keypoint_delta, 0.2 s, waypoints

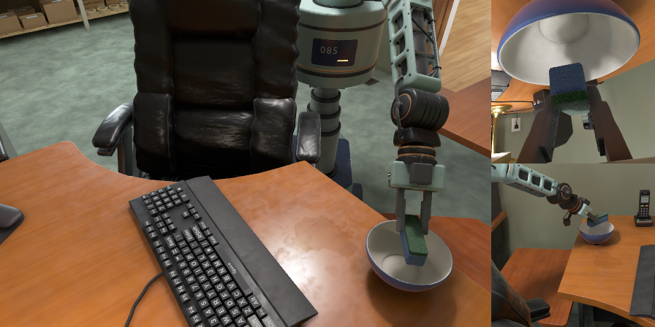R 280 522 434, -14 68 -72, 98 0 -19, 28. Camera 624, -2 63 78, 100 3 0

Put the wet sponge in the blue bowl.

R500500500509500498490500502
